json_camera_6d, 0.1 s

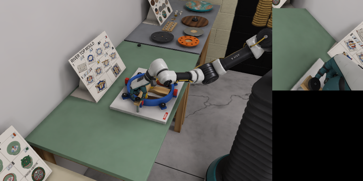R 9 42 1333, 1 79 61, -99 -7 11, 16, tips 15 25 124, 15 68 126, 6 44 70, -10 42 62, -22 41 56. Base. Camera 970, -1 -79 -61
{"arm": {"position": [0.009, 0.042, 1.333], "rotation": [-0.132, 0.609, -0.782, -0.991, -0.074, 0.109], "gripper": 0.016, "thumb": [0.015, 0.025, 0.124], "index": [0.015, 0.068, 0.126], "middle": [0.006, 0.044, 0.070], "ring": [-0.010, 0.042, 0.062], "little": [-0.022, 0.041, 0.056]}, "base": [0.000, 0.000, 0.000]}

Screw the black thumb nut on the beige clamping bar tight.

{"arm": {"position": [0.009, 0.042, 1.333], "rotation": [-0.132, 0.608, -0.783, -0.991, -0.074, 0.110], "gripper": 0.019, "thumb": [0.008, 0.023, 0.124], "index": [0.021, 0.070, 0.126], "middle": [0.006, 0.044, 0.069], "ring": [-0.010, 0.042, 0.062], "little": [-0.022, 0.041, 0.056]}, "base": [0.000, 0.000, 0.000]}
